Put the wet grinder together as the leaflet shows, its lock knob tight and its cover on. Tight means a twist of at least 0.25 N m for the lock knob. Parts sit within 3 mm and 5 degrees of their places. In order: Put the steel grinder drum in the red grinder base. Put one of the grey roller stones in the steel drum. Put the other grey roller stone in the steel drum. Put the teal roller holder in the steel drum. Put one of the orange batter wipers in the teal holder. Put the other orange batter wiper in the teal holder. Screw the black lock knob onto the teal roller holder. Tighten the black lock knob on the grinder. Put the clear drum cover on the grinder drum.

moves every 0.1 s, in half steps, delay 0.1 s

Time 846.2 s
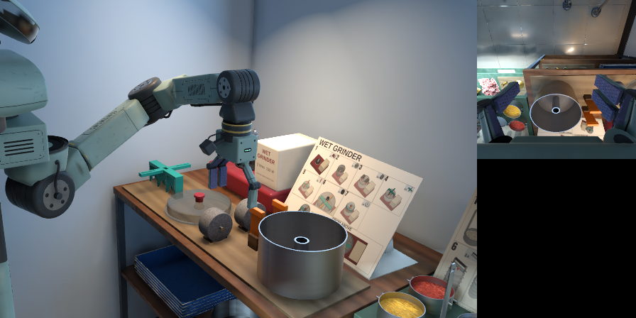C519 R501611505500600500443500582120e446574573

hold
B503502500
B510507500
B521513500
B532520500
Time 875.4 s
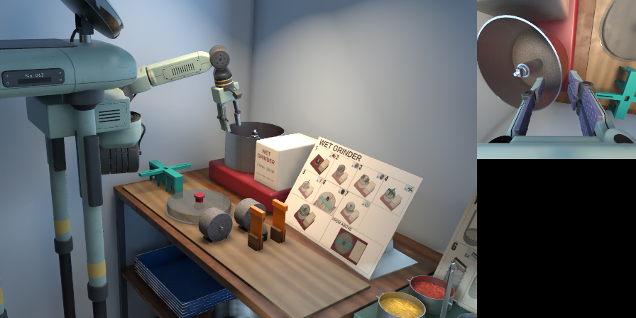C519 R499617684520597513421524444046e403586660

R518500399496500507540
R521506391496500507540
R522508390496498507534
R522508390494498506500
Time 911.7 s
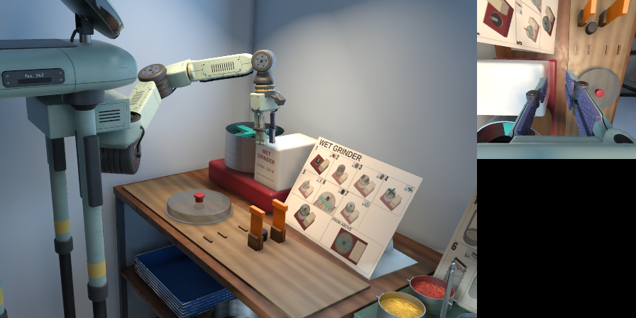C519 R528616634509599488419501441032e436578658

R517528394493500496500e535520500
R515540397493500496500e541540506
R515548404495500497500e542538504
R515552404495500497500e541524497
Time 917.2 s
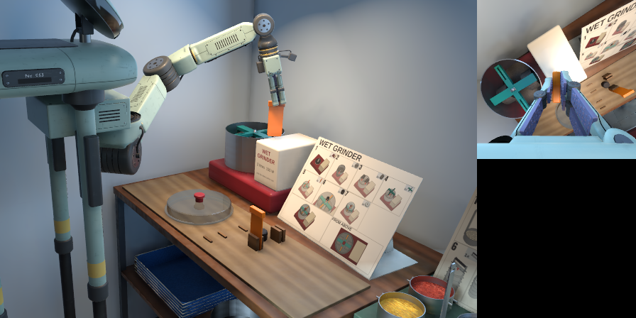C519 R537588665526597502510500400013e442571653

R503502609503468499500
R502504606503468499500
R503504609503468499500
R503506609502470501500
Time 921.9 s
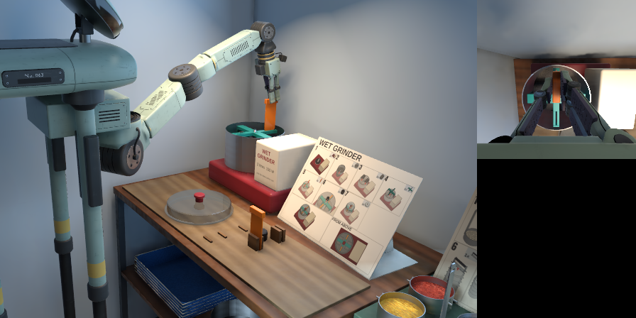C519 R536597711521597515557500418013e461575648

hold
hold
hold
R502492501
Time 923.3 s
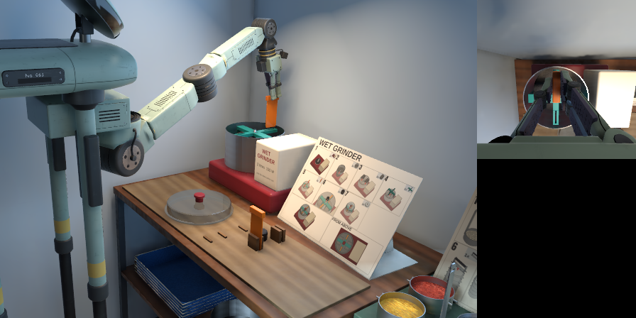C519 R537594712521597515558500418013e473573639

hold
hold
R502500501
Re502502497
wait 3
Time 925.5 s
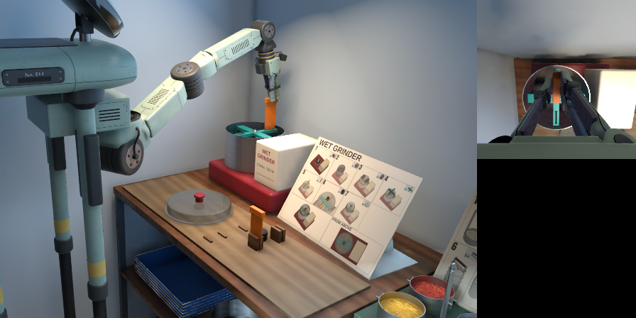C519 R536596712521597515558500418013e463573646

hold
R500502500
R499504502
R500506500
R501508498
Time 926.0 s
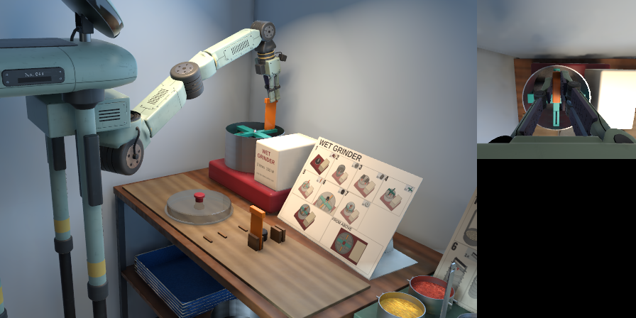C519 R536596712521597515558500418013e462573647

R500500500
R499496502
hold
hold
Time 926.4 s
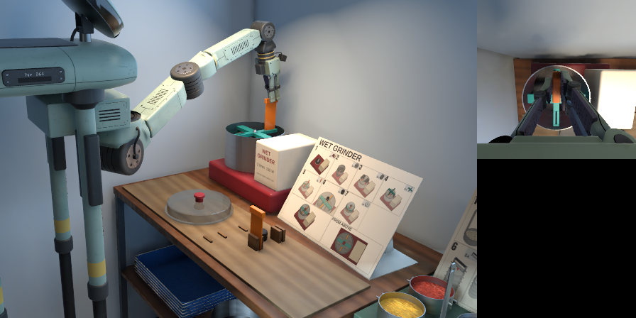C519 R536596712521597515558500418013e462573647

hold
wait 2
R501498498
R499498497
hold
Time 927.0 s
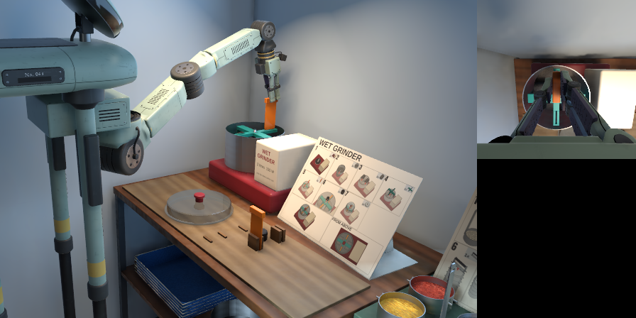C519 R536596712521597515558500418013e463573646

R500500500
R501502498
R501504498
R500504500
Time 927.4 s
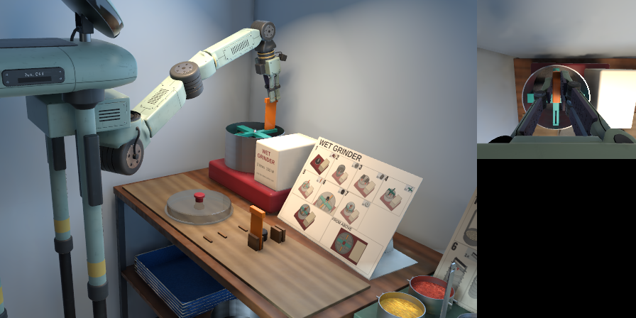C519 R536596711521597515558500418013e462573647

R499504502
R499506502
R500500500
R500498500
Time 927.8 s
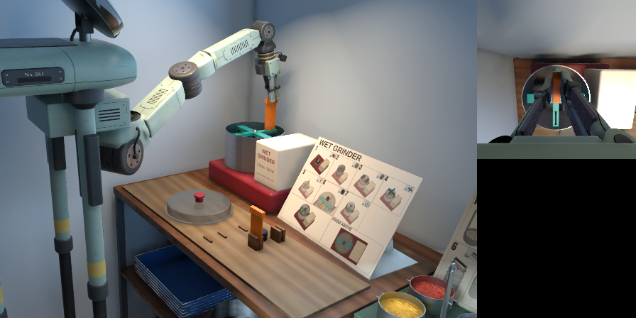C519 R536596711521597515558500418013e461573647

hold
hold
hold
hold
R501496503
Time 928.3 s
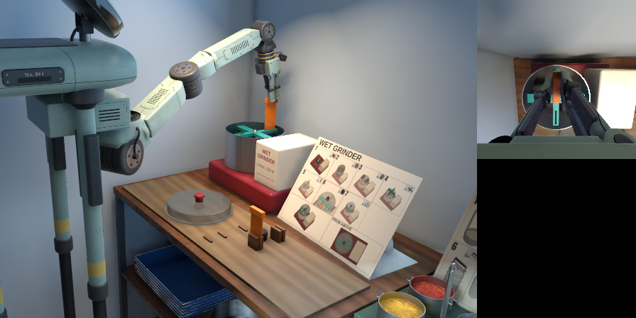C519 R536596711521597515558500418013e462573647

hold
hold
hold
R499498502
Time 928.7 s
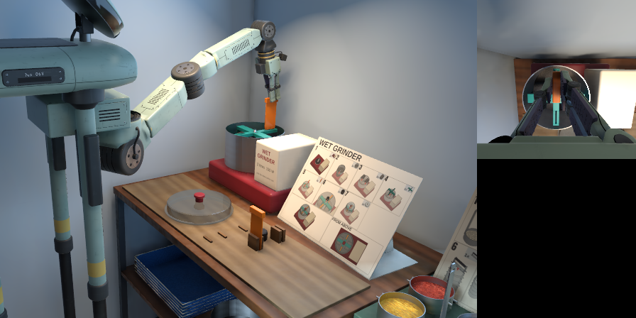C519 R536596712521597515558500418013e463573646

hold
hold
hold
R500502500
R500504500
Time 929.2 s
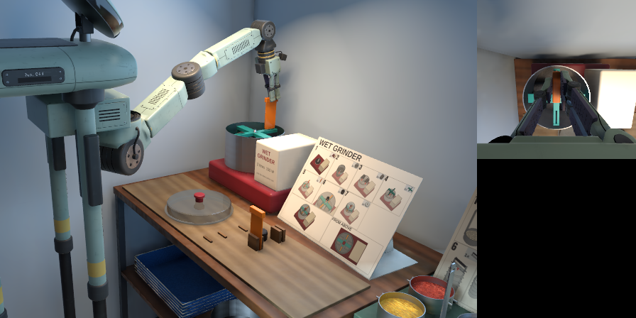C519 R536596712521597515558500418013e463573646

R498504499
hold
R500500500
hold
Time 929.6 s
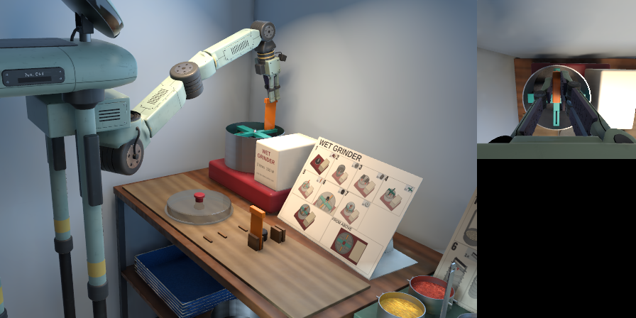C519 R536596712521597515558500418013e462573647

R503502499
R501502498
hold
hold
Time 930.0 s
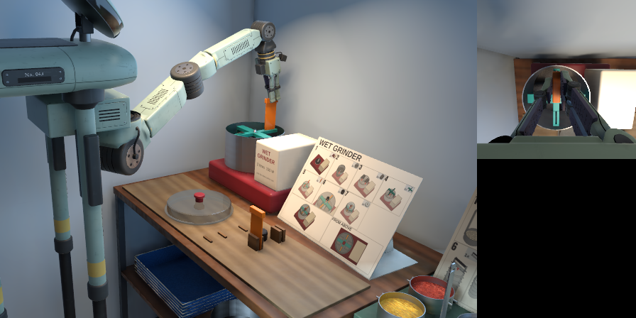C519 R536597712521597515558500418013e462573647

R497500501
hold
R499500502
R502500501
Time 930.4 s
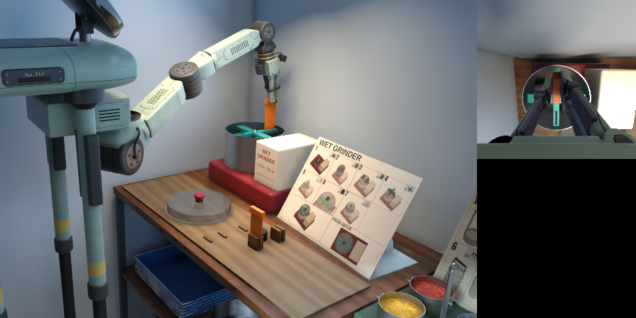C519 R536597712521597515558500418013e461573647

hold
R501502498
hold
hold
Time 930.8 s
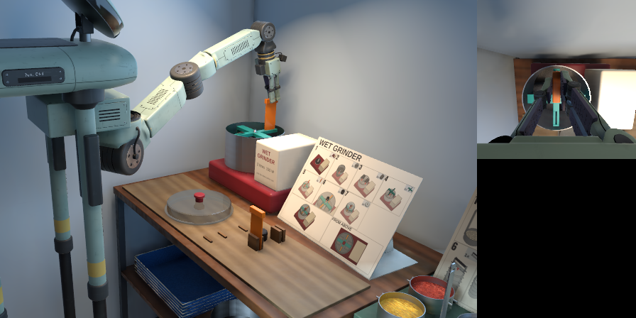C519 R536597712521597515558500418013e462573647

R497502501
R499504502
R500506500
R500508500
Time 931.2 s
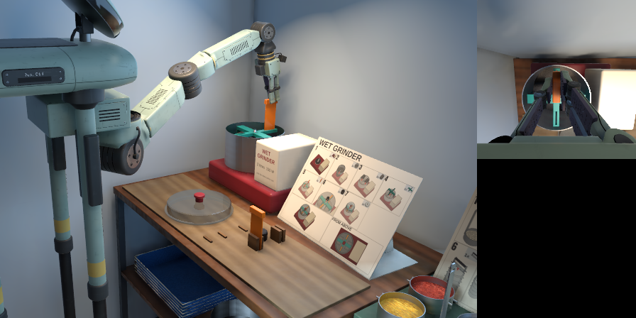C519 R536597712521597515558500418013e461574648

R500506500
hold
hold
R500520500
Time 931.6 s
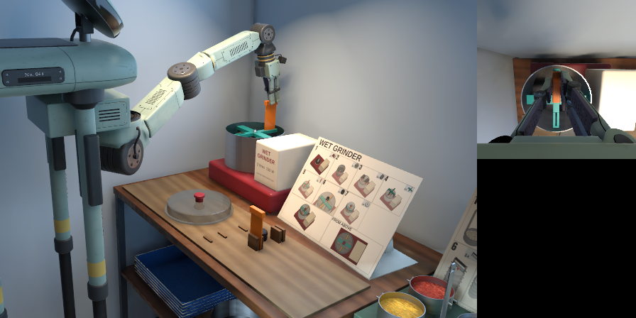C519 R536599712521597515558500418013e460574648

R500540500
R497554501
R498554499
R498554499
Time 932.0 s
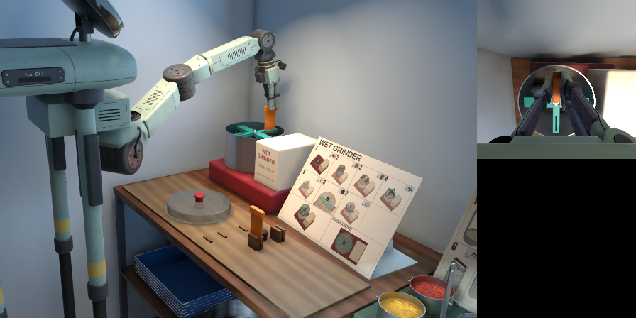C519 R536605712521597515558500418013e455577652

R500554500
R500554500
R500548500
R500536500
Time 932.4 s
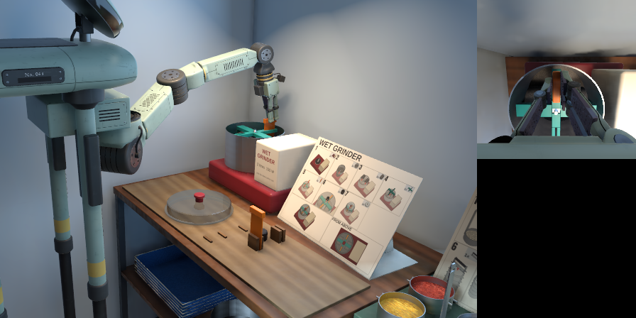C519 R536617712521597515558500418013e449581656

R498524499500500500511
R498510499
R500502500
hold
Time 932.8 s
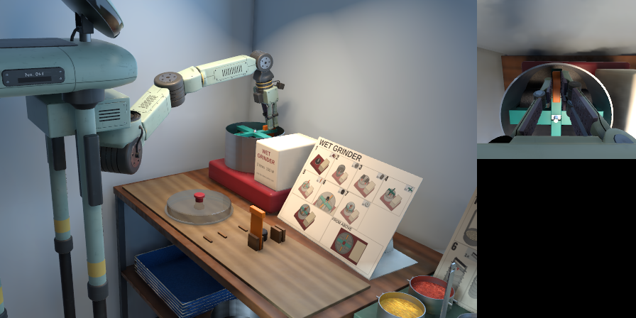C519 R536623712521597515558500418017e447583658

hold
hold
R500476500500502500500
R501454498500504500508
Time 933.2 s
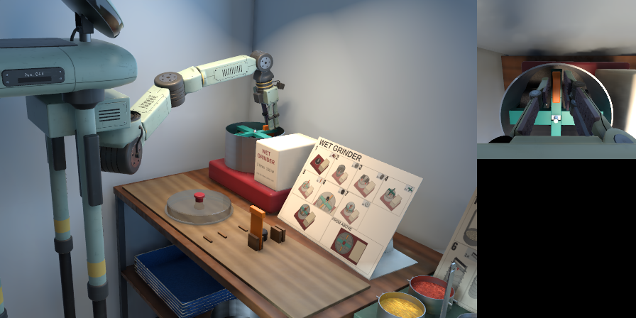C519 R536622712521597515558500418025e447583658

R501444491501508498500
R498456480500514500500
R492474451500524500500
R490488419500530500500
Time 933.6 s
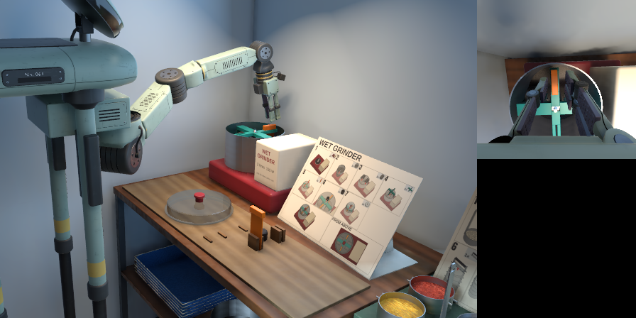C519 R536613710522596514553500415032e448580656

R485500400500532500500
R486504391499532502500
R486508387499534502500
R486508387497534501500e461520514
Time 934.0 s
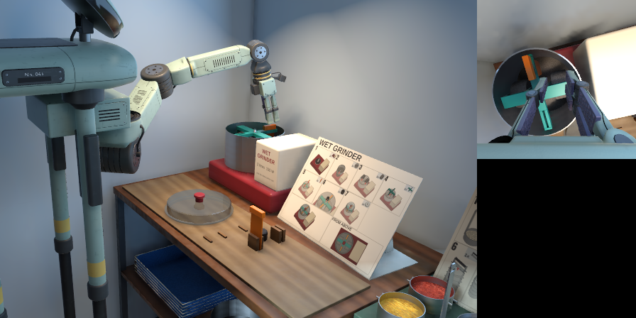C519 R534612691525596510533501406033e436577658

R484508386497534501500e470528515
R486508387497534501500e477522512
R486506387497534501500
R486506387497534501500
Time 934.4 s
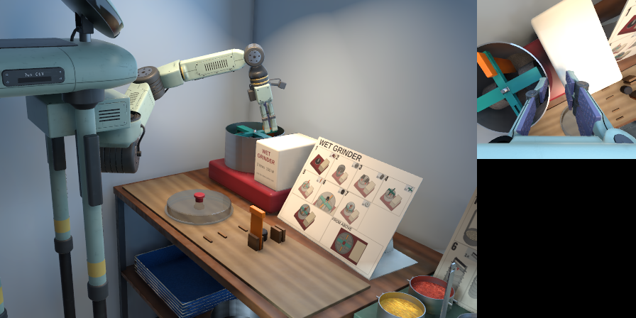C519 R531613667526596504509501400033e428580660

R485508389497532501500
R485508389497532501500
R486510387497534501500
R487512390499534502500
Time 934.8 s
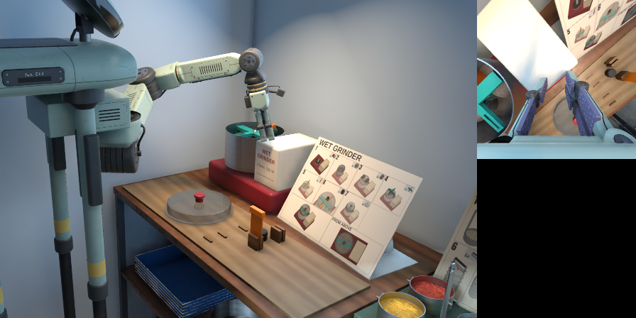C519 R528615641526596496483501402033e427581661

R486518391499534502500
R486526391497534501500
R486534391497534501500
R486540394498534499500
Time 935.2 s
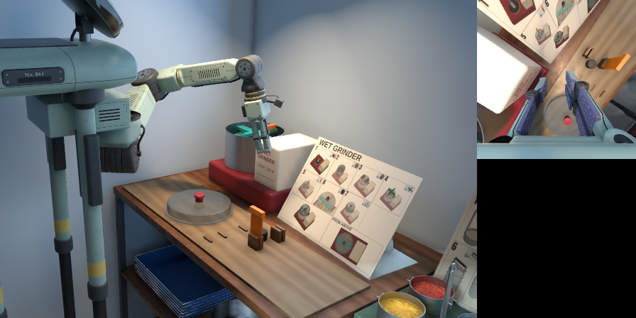C519 R525619619524597490460501408033e431583661

R487542394498534499500
R485542396497534501500
R486542398499534502500
R486544398500532500500
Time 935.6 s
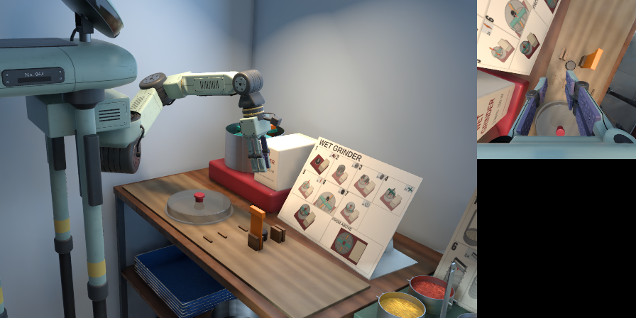C519 R523627599522596485441500419033e438586661

R487542401498532499500
R487538408497530501500
R490530427497524501500
R493522445500518500500
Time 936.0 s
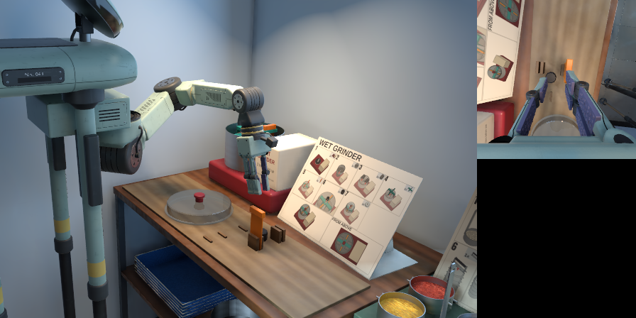C519 R520635579517596480424500435033e450588658

R498510473
hold
hold
R500500500
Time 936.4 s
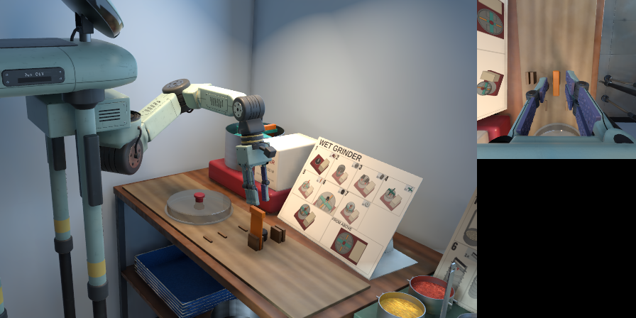C519 R519638572516597479419500441033e455588656

hold
hold
hold
R499518502
R499534502
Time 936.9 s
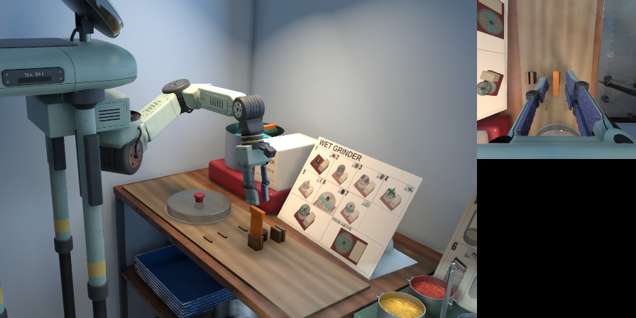C519 R519639572516596479419500441033e455588656

R500540500
R502532501
R500520500
hold
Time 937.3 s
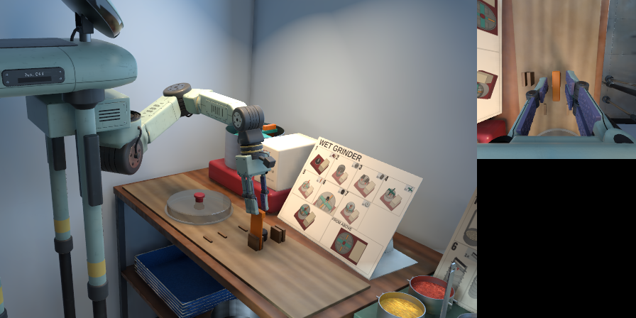C519 R519646572516597479419500441033e456591657

hold
R500500500500500500468
hold
hold
hold
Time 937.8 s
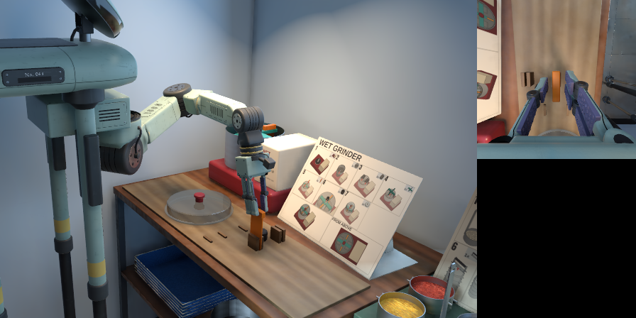C519 R519646572516596479419500441025e456592657

hold
hold
hold
hold
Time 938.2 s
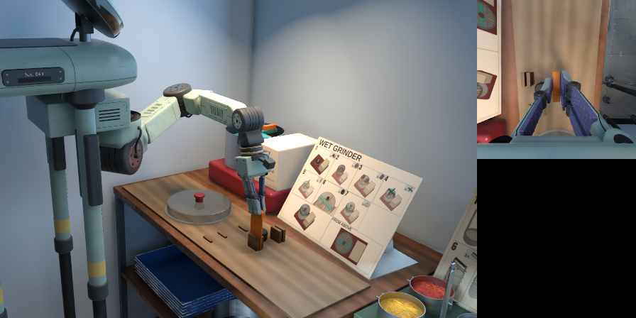C519 R519646572516596479419500441014e456592657

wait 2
R500476500
R499450502
R499432502500498500500
R501430503500492500500
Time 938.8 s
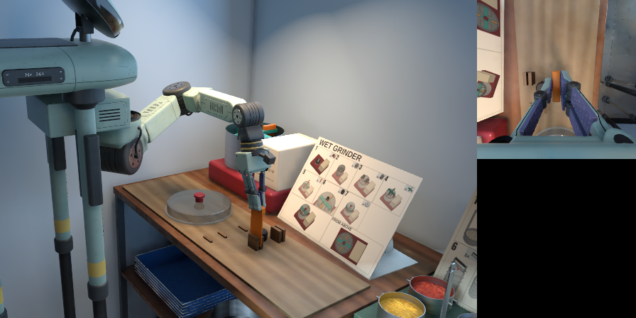C519 R519641572516596479419500441013e455590657

R500436516500486500500
R497448533500480500500
R495456562499472502500
R493456586500466500500
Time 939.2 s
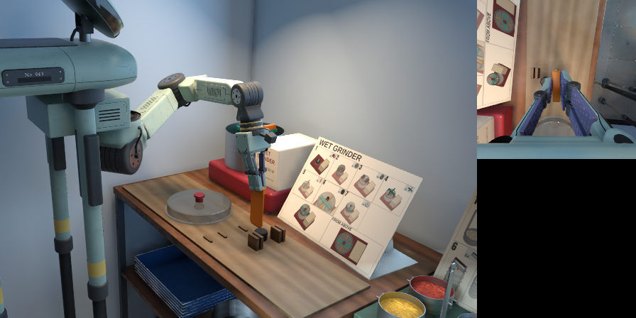C519 R519627577518596481427500432013e448582657

R492458595500466500500e425498520
R493458598500466500500
R493458601500464500500
R493458601502464501500
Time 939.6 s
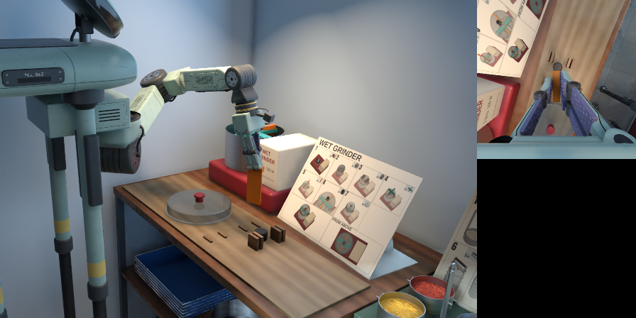C519 R517619594522596484443500418013e436582660

R492458600502464501500
R492460600502466501500
R492460600500466500500
R491458602500464500500
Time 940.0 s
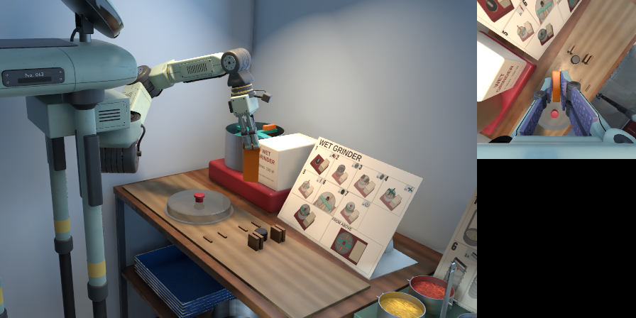C519 R515611615525596491466500406013e423580660

R492458600502464501500
R493458598502466501500
R493460601503466499500
R492460600503464499500
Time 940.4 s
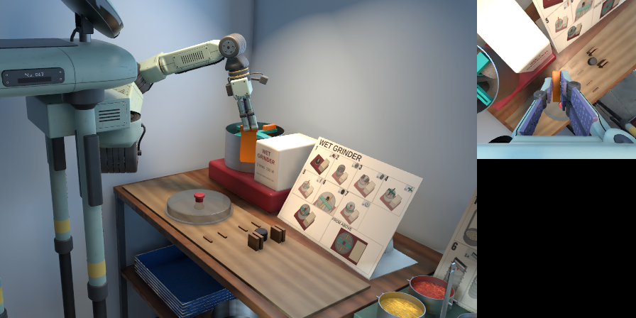C519 R513601639526596498494499400013e414575658

R491460597502464501500
R492462600500464500500
R491472604501464498500
R490480606503466499500
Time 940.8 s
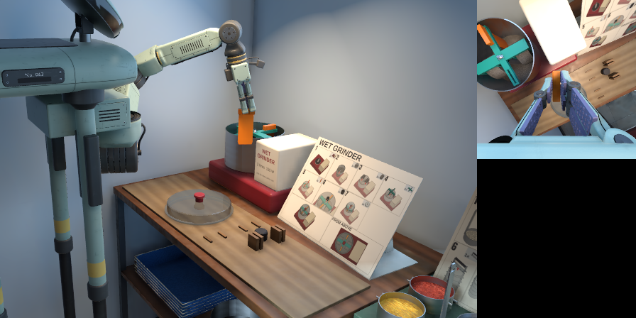C519 R511593657526596504517499401013e413572656

R492488607502466501500
R492496607502464501500
R493504598503466499500
R493508586503470499500
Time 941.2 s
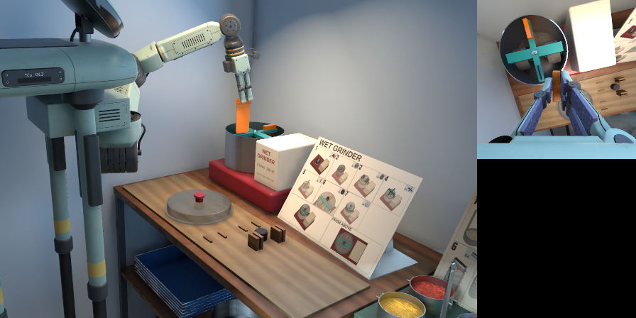C519 R509591682524597511544499410013e415570655

R496516554503478499500
R501522526502484501500
R500518507502492501500
hold
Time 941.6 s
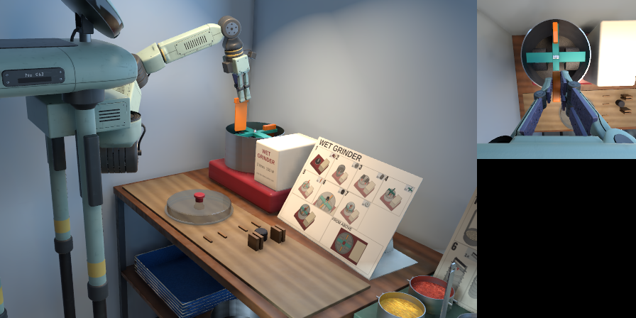C519 R508593692522596515556500417013e416570656

hold
hold
hold
hold
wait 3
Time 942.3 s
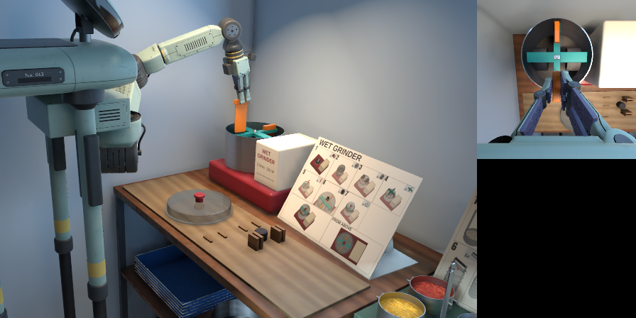C519 R508594692522596515557500418013e416571656

R501502498
R500506496
R499508495
R498508496
R500506500
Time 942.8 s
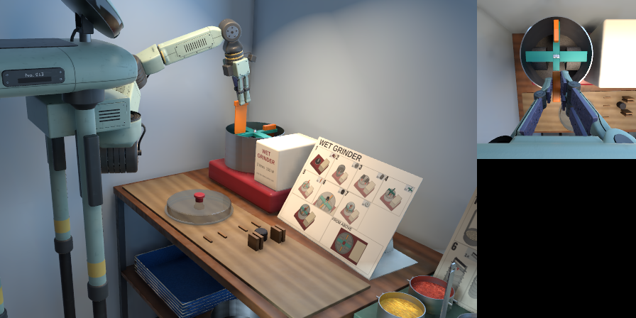C519 R508595691522596515557501418013e415571656

R500504500
R500502500
hold
R499500502
R502502501
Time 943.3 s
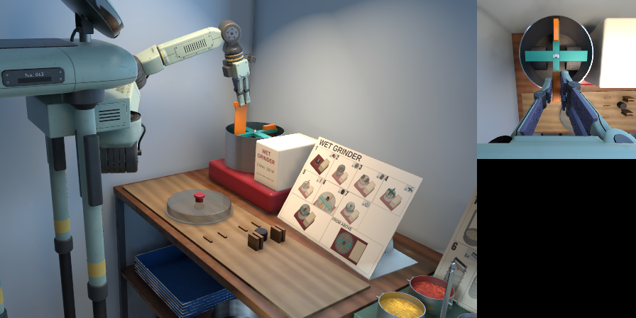C519 R508596691522596515557500418013e415571656

hold
R501502498
hold
hold
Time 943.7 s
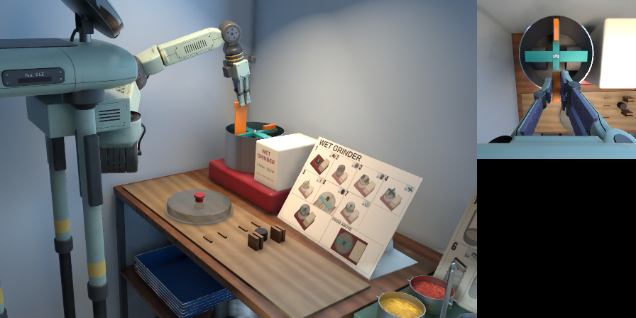C519 R508597691521596516557501418013e415572656

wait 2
R500502500
R500504500
R500506500
R500508500
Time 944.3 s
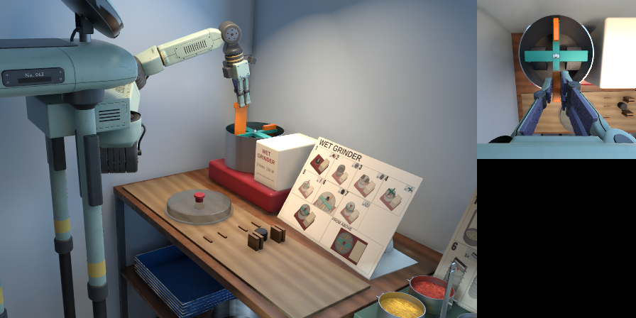C519 R508597691522596515557501418013e414572656

R500508500
hold
hold
hold
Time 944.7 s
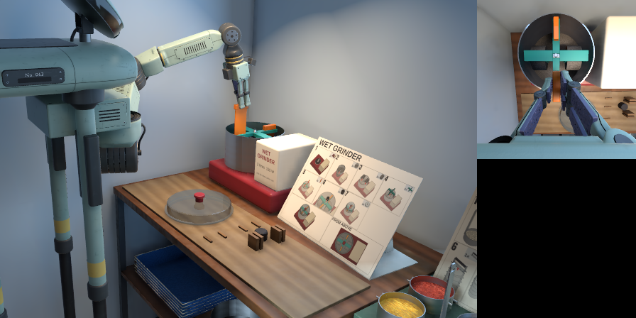C519 R508598691521596515557500418013e414572657

R500518500
R498540499
R500554500
R500556500499500497500
